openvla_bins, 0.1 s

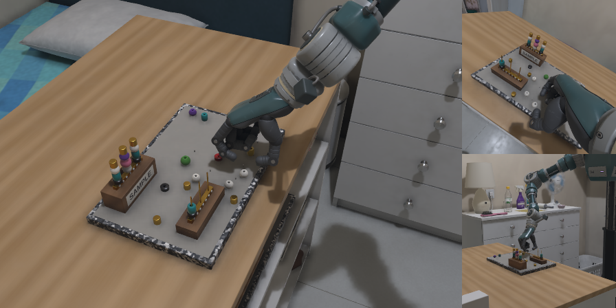R 25 17 761, -7 89 45, -97 -17 19, 18, tips 17 24 106, 17 70 108, 6 43 74, -10 41 66, -22 39 59. Base. Camera 571, -1 -73 -68

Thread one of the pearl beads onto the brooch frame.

128 129 129 128 129 128 47 128 128 128 128 128 128 128 128 128 128 128 128 128 128 128 128 128 128
